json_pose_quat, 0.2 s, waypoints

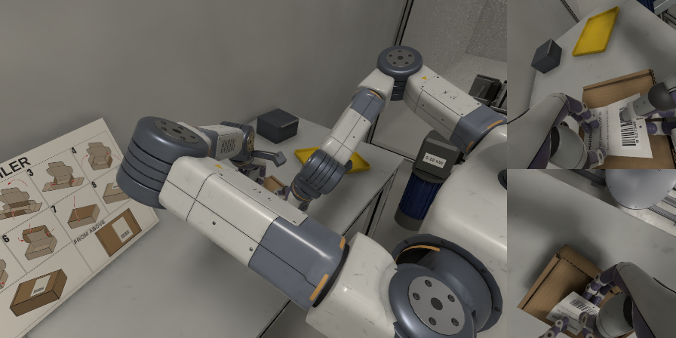R 484 -24 98, 90 -8 -42, -42 4 -91, 14, tips 15 32 125, 24 62 125, 6 59 124, -10 41 61, -22 40 55. L 560 -9 84, -2 8 -100, -40 91 8, 28, tips 15 -25 125, 23 -67 126, 7 -69 125, -10 -40 66, -22 -39 60. Base. Camera 32 507 675, 59 -57 -57, -66 -75 7
{"right": {"position": [0.484, -0.024, 0.098], "rotation": [0.363, -0.568, 0.621, -0.399], "gripper": 0.014, "thumb": [0.015, 0.032, 0.125], "index": [0.024, 0.062, 0.125], "middle": [0.006, 0.059, 0.124], "ring": [-0.010, 0.041, 0.061], "little": [-0.022, 0.040, 0.055]}, "left": {"position": [0.560, -0.009, 0.084], "rotation": [0.003, 0.203, -0.978, -0.041], "gripper": 0.028, "thumb": [0.015, -0.025, 0.125], "index": [0.023, -0.067, 0.126], "middle": [0.007, -0.069, 0.125], "ring": [-0.010, -0.040, 0.066], "little": [-0.022, -0.039, 0.060]}, "base": [0.000, 0.000, 0.000]}

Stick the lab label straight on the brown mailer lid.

{"right": {"position": [0.477, -0.024, 0.096], "rotation": [0.362, -0.570, 0.621, -0.397], "gripper": 0.017, "index": [0.024, 0.061, 0.125], "middle": [0.006, 0.069, 0.125], "ring": [-0.010, 0.041, 0.063], "little": [-0.021, 0.039, 0.058]}, "left": {"position": [0.561, -0.009, 0.072], "rotation": [0.009, 0.202, -0.978, -0.051], "gripper": 0.040, "index": [0.026, -0.082, 0.127], "middle": [0.007, -0.078, 0.128], "ring": [-0.010, -0.040, 0.067], "little": [-0.021, -0.039, 0.060]}}
